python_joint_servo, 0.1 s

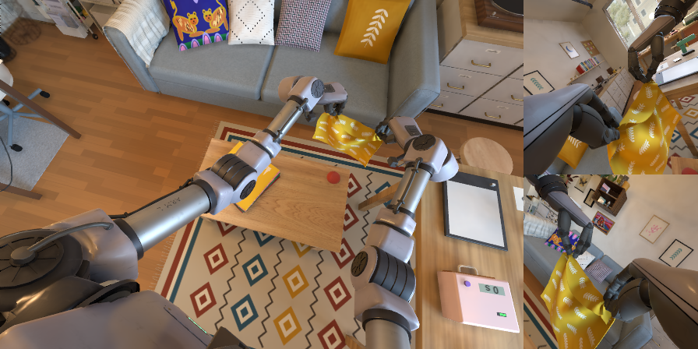R joints 47 -7 53 37 -53 -45, 753 -79 1019, 29 29 -91, 72 57 41, 0, tips 15 45 121, 21 54 124, 5 56 125, -11 51 122, -29 52 110. L joints 48 -6 52 37 -53 -45, 754 80 1018, 29 -29 -91, -72 56 -40, 0, tips 14 -36 125, 21 -50 125, 5 -48 126, -11 -47 122, -28 -48 109. Torso joints 556. Base. Camera 206 31 1643, 30 20 -93, 56 -83 0
right.servo_j([0.827, -0.114, 0.918, 0.639, -0.921, -0.781])
right.gripper.move(0.000)
right.move_thumb(0.015, 0.045, 0.121)
right.move_index(0.021, 0.054, 0.124)
right.move_middle(0.005, 0.056, 0.125)
right.move_ring(-0.011, 0.051, 0.122)
right.move_little(-0.029, 0.052, 0.110)
left.servo_j([0.832, -0.112, 0.909, 0.643, -0.920, -0.783])
left.gripper.move(0.000)
left.move_thumb(0.014, -0.036, 0.125)
left.move_index(0.021, -0.050, 0.125)
left.move_middle(0.005, -0.048, 0.126)
left.move_ring(-0.011, -0.047, 0.122)
left.move_little(-0.028, -0.048, 0.109)
torso.move(0.556)
base.move(0.000, 0.000, 0.000)

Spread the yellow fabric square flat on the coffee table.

right.servo_j([0.828, -0.115, 0.921, 0.637, -0.923, -0.780])
right.move_thumb(0.016, 0.053, 0.118)
right.move_index(0.021, 0.049, 0.122)
right.move_middle(0.005, 0.053, 0.123)
right.move_ring(-0.011, 0.052, 0.122)
left.servo_j([0.833, -0.112, 0.910, 0.641, -0.921, -0.781])
left.move_thumb(0.017, -0.056, 0.118)
left.move_index(0.020, -0.038, 0.120)
left.move_middle(0.005, -0.041, 0.123)
left.move_ring(-0.010, -0.048, 0.122)
torso.move(0.531)
